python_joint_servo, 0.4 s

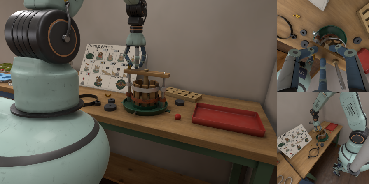R joints 1 22 106 0 47 86, 474 -5 202, 0 0 -100, 5 -100 0, 38, tips 0 -24 145, 25 14 147, -25 14 147. Torso joints 315. Base. Camera -321 -384 366, 86 39 -32, 42 -91 2
arm.servo_j([0.012, 0.388, 1.846, 0.005, 0.825, 1.503])
arm.gripper.move(0.038)
arm.move_thumb(0.000, -0.024, 0.145)
arm.move_index(0.025, 0.014, 0.147)
arm.move_middle(-0.025, 0.014, 0.147)
torso.move(0.315)
base.move(0.000, 0.000, 0.000)

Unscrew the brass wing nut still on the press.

arm.servo_j([-0.036, 0.354, 1.913, 0.000, 0.791, 1.556])
arm.gripper.move(0.042)
arm.move_thumb(0.000, -0.030, 0.147)
